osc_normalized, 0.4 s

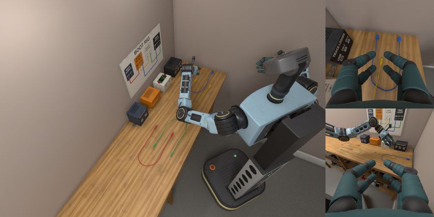R 361 -249 1081, 45 84 -31, 88 -47 0, 16, tips 19 -16 131, 19 16 131, -19 16 131, -19 -16 131. L 644 58 967, 49 -53 -69, -73 -68 0, 16, tips 19 16 131, 19 -16 131, -19 -16 131, -19 16 131. Base. Camera -252 635 1945, 56 -18 -80, -41 -91 -8

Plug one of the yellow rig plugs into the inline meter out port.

[0.000, 0.000, 0.000, 0.000, 0.000, 0.000, 0.71, 0.000, 0.000, 0.000, 0.000, 0.000, 0.000, 0.000, 0.000, 0.000, 0.000, 0.000, 0.000, 0.016, -0.043, -0.289, -0.097, -0.077, -0.241, 0.72, 0.000, 0.000, 0.000, 0.000, 0.000, 0.000, 0.000, 0.000, 0.000, 0.000, 0.000, 0.000, 0.000, 0.000, 0.000]
